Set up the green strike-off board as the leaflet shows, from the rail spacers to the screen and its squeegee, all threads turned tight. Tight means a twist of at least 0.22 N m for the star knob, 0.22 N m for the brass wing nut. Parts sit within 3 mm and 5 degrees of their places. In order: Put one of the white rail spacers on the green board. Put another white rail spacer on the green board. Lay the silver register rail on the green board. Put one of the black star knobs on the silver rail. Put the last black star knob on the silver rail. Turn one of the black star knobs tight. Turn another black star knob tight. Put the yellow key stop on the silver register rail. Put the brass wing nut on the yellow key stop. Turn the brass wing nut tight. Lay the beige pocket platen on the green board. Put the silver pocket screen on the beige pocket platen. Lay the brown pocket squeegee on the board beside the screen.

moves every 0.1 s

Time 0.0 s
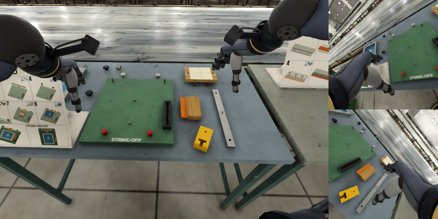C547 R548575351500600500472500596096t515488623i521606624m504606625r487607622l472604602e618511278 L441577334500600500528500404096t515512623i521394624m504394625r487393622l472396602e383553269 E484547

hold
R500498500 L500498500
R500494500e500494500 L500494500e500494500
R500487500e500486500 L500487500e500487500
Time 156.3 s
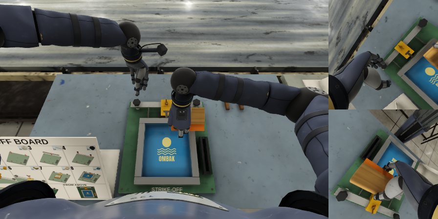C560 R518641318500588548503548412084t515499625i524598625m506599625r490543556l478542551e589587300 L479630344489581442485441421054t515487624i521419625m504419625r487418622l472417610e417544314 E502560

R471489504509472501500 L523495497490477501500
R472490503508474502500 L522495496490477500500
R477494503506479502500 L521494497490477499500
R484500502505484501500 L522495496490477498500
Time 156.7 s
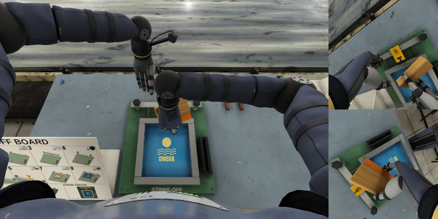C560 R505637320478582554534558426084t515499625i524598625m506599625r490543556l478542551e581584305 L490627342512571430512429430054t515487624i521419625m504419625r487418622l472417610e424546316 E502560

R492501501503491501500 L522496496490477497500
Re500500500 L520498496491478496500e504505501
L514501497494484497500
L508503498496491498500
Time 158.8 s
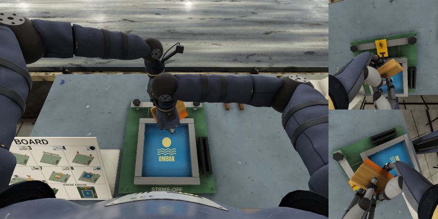C560 R503638320473580554539560430084t515499625i524598625m506598625r490543556l478542551e580583305 L507635330540560431529420448032t515476625i521430625m504430625r487429622l472427610e428553317 E502560

Lt500490500i500511500m500511500r500511500l500511500
Lt500498499i500502500m500501500r500506500l500507500
Lt501486496i500506498m500502499r501503499
Lt503473490i499511496m500504497r501505498
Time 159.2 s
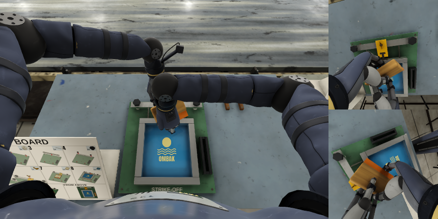C560 R503638320473580554539560430084t516499625i524598625m506598626r490543556l478542551e580583305 L507635330540560431529420448025t515474624i521434626m504433625r487434622l472434610e428553317 E502560

Lt503469488i499515495m500507497l501501499
Rt501535498m500483499 Lr500505499l501502499
Lt502470488i500518494m501510497l501503499
Ll500502500
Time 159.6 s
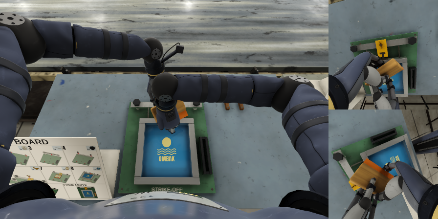C560 R503638320473580554539560430084t516499624i524598625m506598625r490543556l478542551e580583305 L507635330540560431529420448022t516471624i521434625m504434625r487434622l472435609e428553317 E502560

Lr501505498l500501500
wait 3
Rt500535498 L500499500
hold
hold
R499500500t500518501i499490501m500492500
Rt501500500i500501500m500500501
Rt500499500i500502500m500501500
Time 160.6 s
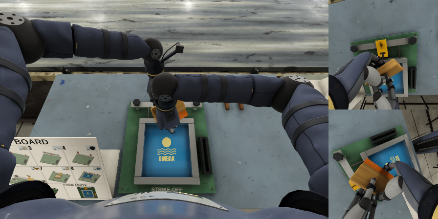C560 R503638320473580554539560430085t516498624i524598625m506598625r490543556l478542551e580583305 L507635330540560431529420448022t516471624i521434625m505434625r488434622l472434609e428553317 E502560

Rt500497500i500502500m500502500
Rt500497500i500503500m500503500 L501499499
Rt500493499i500504500m500507500r500499502l500499501
Rt499493499i500504500m500506500r500499504l501497503
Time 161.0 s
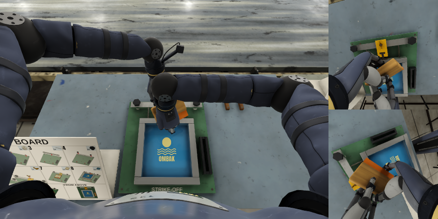C560 R502638320473580554539560430095t516493624i524603625m506603626r490543556l478542551e580583305 L507635330540560431529420448022t516471624i521434625m505434625r488434621l472435609e428553317 E502560

Ri500503499l500499504
Rr500499507l501498504
Rr500499505l501499506
Ri500503499r500499505l501499504
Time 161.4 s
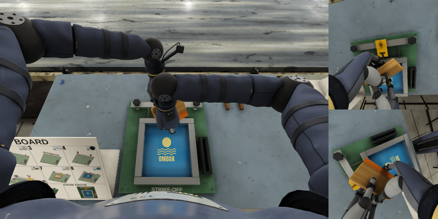C560 R503638320473580554539560430096t515488623i524603625m506606626r490541564l479539556e580583305 L507635330540560431529420448022t516471624i521434625m505434625r488434621l472435609e428553317 E502560

hold
R501497498l500500501
R503492494l500500501
R506484488
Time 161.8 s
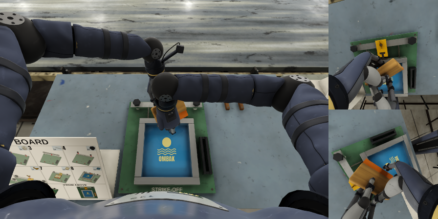C560 R503636319473580554539560430096t515488623i524606624m506606626r490540566l479539559e580583305 L507635330540560431529420448022t516471624i521434625m505434625r488434621l472435609e428553317 E502560

R509475483
R509473482
R508477484
R505485489
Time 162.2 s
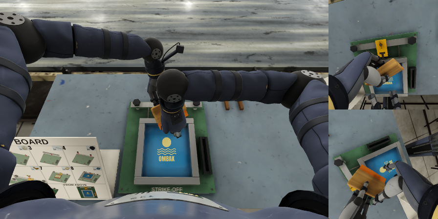C560 R507626312473580554539560430096t515488623i524606624m506606626r490540566l479539559e584579306 L507635330540560431529420448022t516471624i521434625m505434625r488434621l472435609e428553317 E502560

R502493496
hold
hold
Lt500471488r500504499l500502500
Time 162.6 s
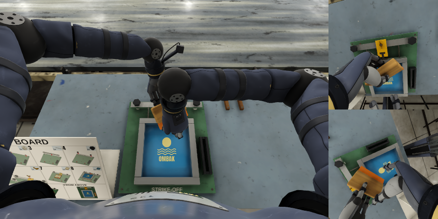C560 R508624311473580554539560430096t515488623i524606624m506606626r490540566l479539559e584579306 L507635330540560431529420448022t516471624i521434625m505434625r488434621l472435609e428553317 E502560

R503501500499503500500
R508502501498507499500
R516503502496513498500
R526505504493520498500
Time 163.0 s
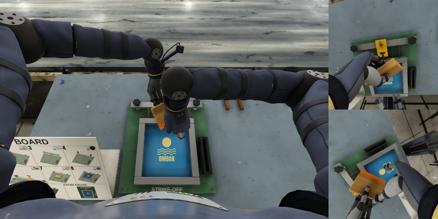C560 R510624311478581554534558426096t515488623i524606624m506606626r490540566l479539559e587579305 L507635330540560431529420448022t516471624i521434625m505434625r487434621l472435609e428553317 E502560

R531507505492525498500
R533508505492526499500
R533507505492526500500
R533507505491526500500
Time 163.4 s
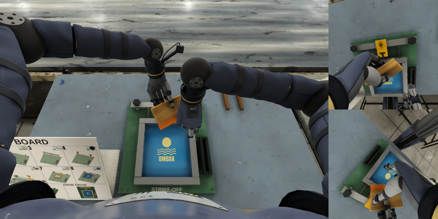C560 R527628314501589546500546411096t515488623i524606624m506606626r490540566l479539559e598581298 L507635330540560431529420448022t516471624i521434625m505434625r487434621l472435609e428553317 E502560

R533507506491526501500 L501500498501503501500
R534507506492526502500 L504500496502507501500
R534506506492526503500 L510500491505513502500
R535507506492526504500 L515501486508519503500e522490504
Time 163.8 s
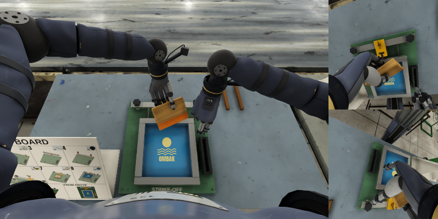C560 R542631316514594530463533413096t515488623i524606624m506606626r490540566l479539559e610581289 L509635328532563429525422442022t516471624i521434625m505434625r487434621l472435609e432553318 E502560

R535507506493525505500 L518501483510523503500e526488505
R535506506493525505500 L518501482510524502500e527490503
R535506505494526506500 L518501482510524501500e525493502
R535507506495526506500 L517501482511524500500e524494501
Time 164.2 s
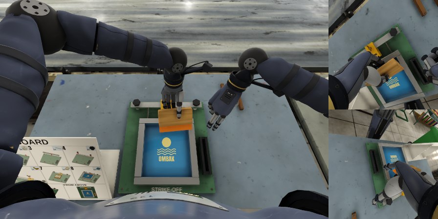C560 R557635318515598513429520432096t515488623i524606624m506606626r490540566l479539559e621580277 L515637320504574433503433426022t516471624i521434625m505434625r487434621l472435609e442549319 E502560

R535507506495526507500 L516501481511524499500
R535506505496526507500 L516501481510524499500e514502500
R535506505497525507500 L517501481510524497500e511507500
R534507505498524508500 L516501481510524496500e512502500
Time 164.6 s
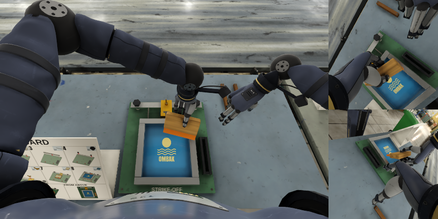C560 R573638320507600502407507465096t515488623i524606624m506606626r490540566l479539559e629577264 L522639313483584449472446420022t516471624i521434625m505434625r487435621l472435609e450549319 E502560

R528508504499520507500 L515500481509524495500e513496499
R518508502499513504500 L514500482509523495500t499471489m500510496r501505499l501502500
R509506500500506502500 L513501482508522494500e506504500
R503503500e502497497 L513500482507523493500e500512500
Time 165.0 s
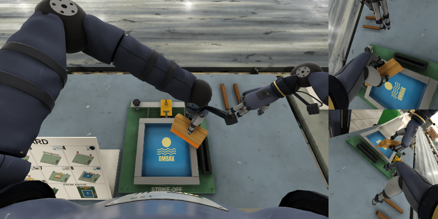C560 R582641321500600500401500486096t515488623i524606624m506606626r490540566l479539559e632575258 L528639305475592469441460430022t516471624i521434625m504434625r488435622l473436609e454548319 E502560

Re501499500 L513501481507524492500e501512500
R498499501500500500500 L513500481506524491500e500508500
R500499500 L514500481505524491500e495516500
L514500482505524491500e496518499
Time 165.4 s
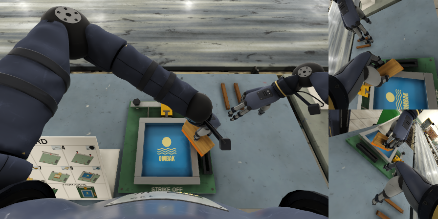C560 R582640321500600500401500486096t515488623i524606624m506606626r490540566l479539559e633574257 L535638298479597487414475454022t516472624i521435625m504435625r488435622l473436609e454553319 E502560

L513501482504524490500e498511499
L512503482503524489500e497506500
L512506483502523490500
L511511485501521491500
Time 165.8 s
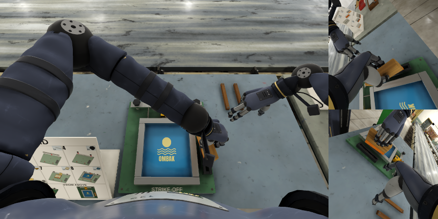C560 R582641321500600500401500486096t515488623i524606624m506606626r490540566l479539559e633574257 L541641290491600498401491488022t516472624i521435625m504435625r488435622l473436609e454558319 E502560

L508514489500515493500e496519498
L504513494500508496500e495522497
L501508498500503498500e497513498
L500503500e498506499
